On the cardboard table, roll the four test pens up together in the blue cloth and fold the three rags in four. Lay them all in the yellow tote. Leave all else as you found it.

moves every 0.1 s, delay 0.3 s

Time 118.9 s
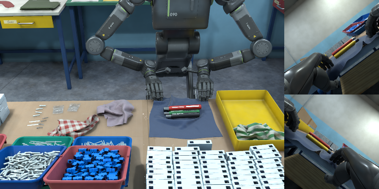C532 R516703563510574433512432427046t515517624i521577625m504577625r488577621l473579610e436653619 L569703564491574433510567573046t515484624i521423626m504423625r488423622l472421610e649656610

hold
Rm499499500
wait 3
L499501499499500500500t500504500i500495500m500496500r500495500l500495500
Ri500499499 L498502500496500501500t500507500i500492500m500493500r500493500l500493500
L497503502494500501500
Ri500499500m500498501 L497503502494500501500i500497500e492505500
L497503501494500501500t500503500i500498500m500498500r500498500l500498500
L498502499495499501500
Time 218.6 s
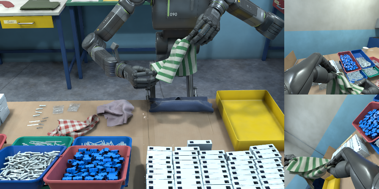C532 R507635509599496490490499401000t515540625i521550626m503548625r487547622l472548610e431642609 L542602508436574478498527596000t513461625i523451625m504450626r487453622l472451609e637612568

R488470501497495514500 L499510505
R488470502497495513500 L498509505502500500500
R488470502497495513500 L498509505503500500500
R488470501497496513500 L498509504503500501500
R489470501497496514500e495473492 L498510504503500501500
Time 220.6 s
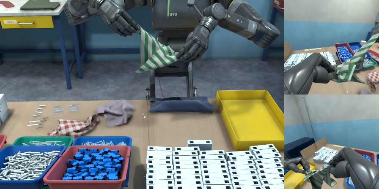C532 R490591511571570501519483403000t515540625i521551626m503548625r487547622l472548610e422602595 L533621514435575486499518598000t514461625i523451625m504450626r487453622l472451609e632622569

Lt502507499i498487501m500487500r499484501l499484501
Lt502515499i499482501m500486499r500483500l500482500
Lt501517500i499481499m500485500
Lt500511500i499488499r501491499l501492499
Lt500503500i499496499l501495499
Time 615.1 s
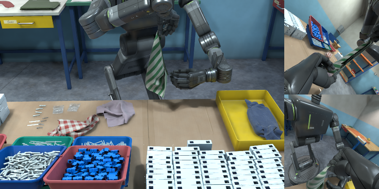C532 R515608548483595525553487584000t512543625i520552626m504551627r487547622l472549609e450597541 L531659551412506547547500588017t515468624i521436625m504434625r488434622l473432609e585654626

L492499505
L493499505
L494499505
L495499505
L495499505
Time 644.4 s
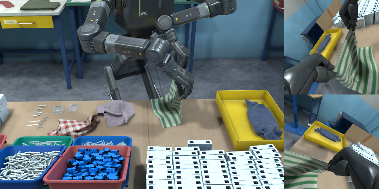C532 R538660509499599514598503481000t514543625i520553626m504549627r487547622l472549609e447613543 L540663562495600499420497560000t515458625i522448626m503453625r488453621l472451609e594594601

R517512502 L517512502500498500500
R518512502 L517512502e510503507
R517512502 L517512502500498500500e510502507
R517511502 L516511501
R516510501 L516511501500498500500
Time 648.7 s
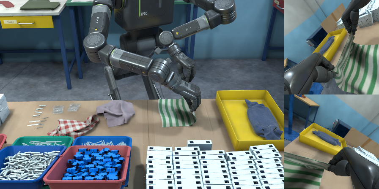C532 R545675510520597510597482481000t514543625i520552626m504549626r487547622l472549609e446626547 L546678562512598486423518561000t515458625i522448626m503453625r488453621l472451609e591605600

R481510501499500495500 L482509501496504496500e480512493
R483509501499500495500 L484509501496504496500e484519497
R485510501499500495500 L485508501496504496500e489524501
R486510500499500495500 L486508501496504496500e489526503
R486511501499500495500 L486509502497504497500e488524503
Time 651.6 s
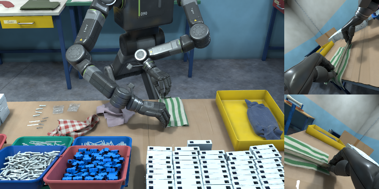C532 R520694509545589505588456483000t514543625i520552626m504548626r487547622l472549609e426643563 L521694562525590464443544570000t515458625i522448626m503453625r488453621l472451609e568635602

hold
R502498501t503519493i500487495m500495497r500501500l500501500 L501498500t502482493i498510496m501504498r500499500
R503498501t502511496i500492497m500498498r500502500l500502500 Lt501489496i498506497m501501499r500498500l500498500e503504503
R503497501t501498499i500503500m500507499r500508500l500507500 L502497499t500502499i499495500m500492500r500491500l500493500
R503497501t500499499i499500499m500503499r500504500l500504500 L503498499t500501499i499500499m500496500r500495500l499495500e504507505
R503497501t501494499i500505499m500508499r500508500l501507500 L503497498t500507500i499496499m500490500r500491501l500492500e504506505
R503498501t501487499i500511498m500512499r501508499l500509500 L502498500t500514500i499490499m500487500r500490500l500491500e503506505
Rt501484498i500514498m500513500r501508499l500512500 L501498500t500514500i500488499r500490500l500492500e501503503
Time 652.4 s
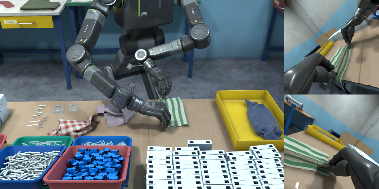C532 R521694509545589505588456483000t514541625i521554626m504553625r487553622l472554609e426643562 L522694561525590464443544570000t515459624i521445626m504447625r488447621l472446609e569637603

R501498501t500491500i500508500m500507501r500508500 Lt500508500i500493500m500494500r500493500l500492500
Rt500498500i500502501 Lt500502500
Rt500502501 Lt500499500
hold
Rr500501500
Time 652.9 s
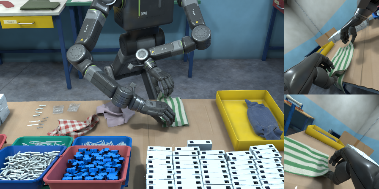C532 R522693509545589505588456483024t515527624i521566624m504566625r488563621l472566609e427643562 L522694561525590464443544570023t515473624i521435625m504435625r487436621l472435609e570638605

hold
R500499501l500501500 L500498502r500499500l500499500
R496499501t500499500 L498498505500501500500
R492499500 L495498508500502501500e500507504
R489499500 L493499510501502501500e499510507
R489498500 L493499511501502501500e499510507
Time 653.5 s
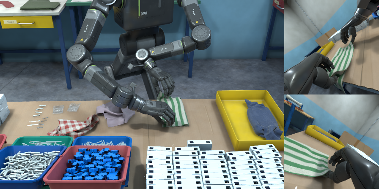C532 R521693509545589505588456483022t515529624i521565625m504565626r487566622l472567609e427643562 L522693561525590464444544570022t515472624i521435625m504435625r487434622l472433609e570639605

R490498500 L494498511e498509506
R490499500t500498500i500502500m500502499r500502500l500502500 L494499511500502500500t500502500i500498500m500498500r500498500l500498500e499509506
R490497500 L495497510501503501500e502507506
R490494500501501501500m500502500r500502500 L497494509501504502500m500498500e506504505
R490491501501503502500 L500491508502505502500e510502505
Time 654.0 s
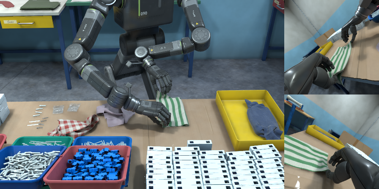C532 R516693508546589505588456483023t515528624i521565625m504566625r487566622l472568609e423643563 L518693566523590464446543572022t515472624i521435625m504435625r487434622l472432609e570643608

R490487502500504502500t500497500i500503500m500503500r500503500l500503500 L502488507502506503500t500503500i500497500m500497500r500497500l500497500e514500505
R491485504500506502500t500496500i500505500m500504500r500505500l500505500 L505486506502507503500t500505500i500495500m500495500r500496500l500495500
R494483506501507503500m500504500r500504500 L509484505501507503500r500496500
R498480508502509504500 L513482502501508504500
R501478510503510504500 L517480500501508504500
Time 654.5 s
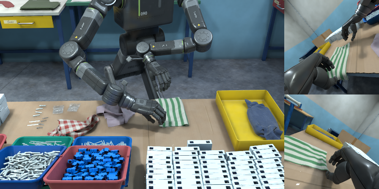C532 R511690509544590504588458479029t515525624i521568625m504569625r487569622l472571609e416638564 L518689569516592465450539578029t515475624i521432625m504432625r487431622l472429609e576644611

R503477512503511504500 L519480500501508504500
R504477512503511503500e487471493 L519480500501508504500
R503476512503511503500 L519479499501509505500
R503479512503510503500 L518481500501508504500e532477509
R502485508502507502500 L512487500500505503500
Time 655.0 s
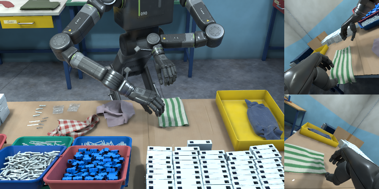C532 R510680513538593501586465463035t515522624i521572625m504572625r487572622l472574609e407626562 L525680570506594465459534585035t515478624i521428625m504428625r487428622l472426609e592636613

L504494501500502501500
L500499501
hold
hold
hold
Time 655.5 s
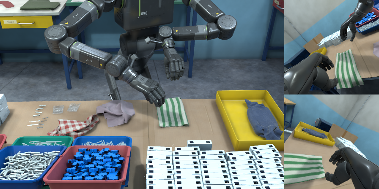C532 R511673516535594499582469452035t515522624i521572625m504572625r487572622l472574609e405621561 L530674569498594466466531589035t515478624i521428625m504428625r487428622l472425609e601630615

B500501499
B496505491
B490513477
R501498503 B483524460
B478533446
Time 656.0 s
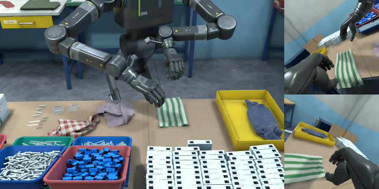C532 R510673516535594499581469451035t515522624i521572625m504572625r487572622l472574609e405621563 L530674569498594467467531589035t515478624i521428625m504428625r487428622l472425609e601630615

L502498504 B474539436
B471543430
B471544428
B472542431
B475537438
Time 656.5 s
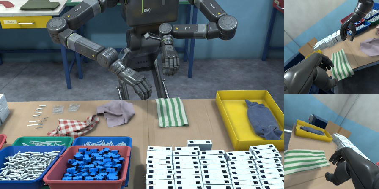C532 R492673538534594491569469434035t515522624i521572625m504572625r487572622l472574609e400621600 L524674585490594468487531594035t515478624i521428625m504428625r487428622l472425609e603630614

B479532448
B485523462
B491512479
hold
hold
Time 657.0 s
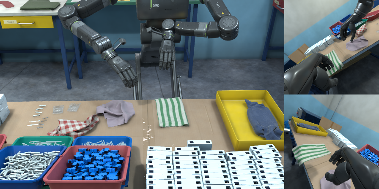C532 R482673558531594485555469422035t515522624i521572625m504572625r487572622l472574609e404621641 L522674599484594470505531595035t515478624i521428625m504428625r487428622l472425609e604630612

hold
hold
hold
hold
hold
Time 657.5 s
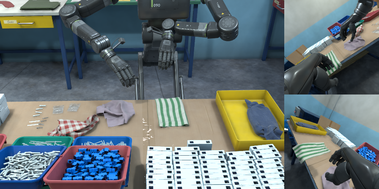C532 R481673558532594485555469422035t515522624i521572625m504572625r487572622l472574609e404621643 L520674598484594470505531595035t515478624i521428625m504428625r487428622l472425609e604630611

hold
hold
R508503512496503496500t500494500i500505500m500505500r500505500l501505500 L507505500495500502500t500506500i500494500m500494500r500494500l500494500
R517507524492506493500t500489500i500511500m500511500r500511500l501508500 L515511500490501504500t500511500i500489500m500489500r500489500l500489500
R522509532491507491500t500484500i500515500m500515500r500515500l500515500 L518514502487501505500t500516500i500484500m500484500r500485500l501487500
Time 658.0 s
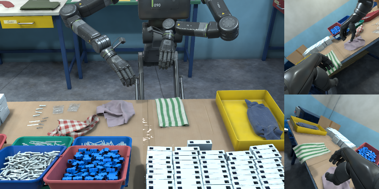C532 R481673558532594485554469422035t515522624i521572625m504572625r487573622l472575609e404621643 L521674598484594470505531595036t515478624i521428625m504428625r487427622l472425609e604630611

R521507530491507490500t500483500i500517500m500517500r500517500l500516498 L517512502487501505500t500518500i500483500m500483500r500483500l501487498
R520508528491507490500t500486500i500514500m500514500r500514500l500512497 L516513500488501505500t500514500i500487500m500487500r500487500l501491497
R520509529490507490500i500508500m500508500l500506498 L516513499488501505500l499493497e513506510
R520511527490508491500 L516514499487501505500e513508512
R521513525490508491500 L517515496486501505500e516514518
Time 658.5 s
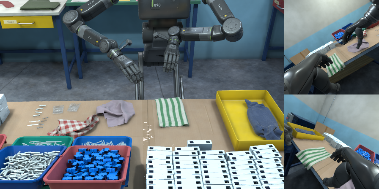C532 R492677572544583466538449423079t515500625i521594625m504594626r487595622l473594607e406638659 L529681598476584451504551586080t515501624i521406625m504406625r487405622l473408608e613634617

R522517517489508491500 L515518490486502505500e515515518
R524522505487507493500 L513520481486503504500
R525527494486507495500 L510521473485503503500
R525529489486506495500 L508522469485503503500e499511508
R526530487486506494500 L508523467485503503500e496515510
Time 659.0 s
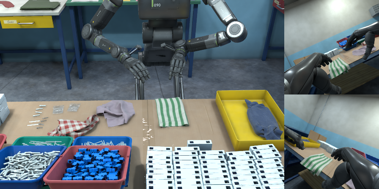C532 R502684579549569446520431431083t515498624i521596625m504595625r487596622l472597606e429664685 L535688593468569435501569572083t515502624i521404625m504405625r487404622l473407608e619639624

R526529487486506494500 L509522468485503503500e490514507
R527529487486506494500 L508522467485503504500e484516506
R526529487486506495500 L508523467485503504500e480521508
R521522489489505496500 L507518474489502502500e482518508
R511511494494503498500 L504509487494501500500
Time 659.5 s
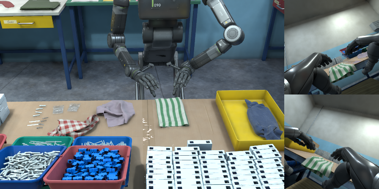C532 R515698572547548426506414449083t515498624i521596625m504596625r487597622l472597606e463676688 L539699576460547421500586551083t515502624i521404625m504405625r487404622l473407608e615646627

R502502499
hold
L500499500
hold
hold
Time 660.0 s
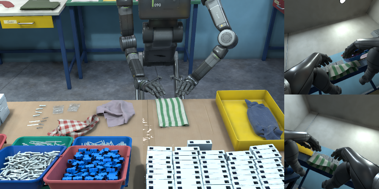C532 R520704569545538419501409458083t515498624i521596625m504596625r487597622l472597606e475676683 L540704569457538418499591542083t515502624i521404625m504405625r487404622l473407608e610651630

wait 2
R499500499 L499500499
hold
R499500499
L499499500
hold
